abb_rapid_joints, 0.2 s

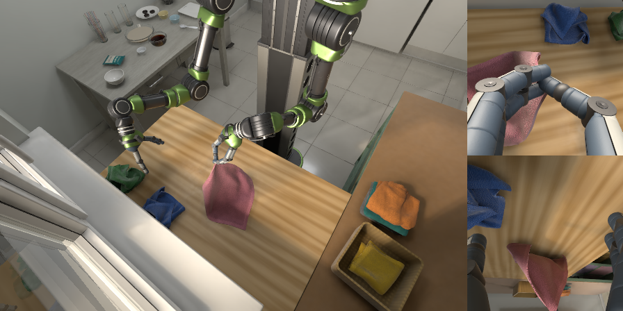R joints 15 21 93 39 -89 161, 600 -239 973, -14 38 -91, -93 -36 0, 126, tips 0 -76 146, 12 74 147, -12 74 147. L joints -14 -9 132 45 -79 83, 492 34 1032, 68 -23 -70, -25 -96 8, 0, tips 0 2 140, 12 -3 143, -12 -6 145. Torso joints 665. Base. Camera 820 407 1833, -40 -35 -85, -57 82 -7
T_ROB_R: MoveAbsJ [14.8,21.4,92.9,39.0,-88.6,161.2], vmax, fine, tool0;
T_ROB_R: g_MoveTo 126.1;
T_ROB_R: Set_thumb [0.0,-75.5,145.8];
T_ROB_R: Set_index [11.5,74.1,146.9];
T_ROB_R: Set_middle [-11.5,74.1,146.6];
T_ROB_L: MoveAbsJ [-13.5,-9.5,132.0,44.9,-79.1,82.6], vmax, fine, tool0;
T_ROB_L: g_MoveTo 0.0;
T_ROB_L: Set_thumb [0.0,1.8,140.5];
T_ROB_L: Set_index [11.5,-2.8,143.5];
T_ROB_L: Set_middle [-11.5,-6.3,145.1];
Set_torso [665.3];
Set_base [0.0,0.0,0.0];

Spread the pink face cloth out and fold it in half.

T_ROB_R: MoveAbsJ [14.8,21.7,93.2,39.0,-89.0,161.6], vmax, fine, tool0;
T_ROB_R: Set_index [11.5,74.0,147.0];
T_ROB_R: Set_middle [-11.5,74.3,146.7];
T_ROB_L: MoveAbsJ [-13.5,-9.1,132.4,44.8,-79.7,83.1], vmax, fine, tool0;
T_ROB_L: Set_thumb [0.0,-8.4,135.0];
T_ROB_L: Set_index [11.5,6.3,139.1];
T_ROB_L: Set_middle [-11.5,5.5,138.5];
Set_torso [690.5];
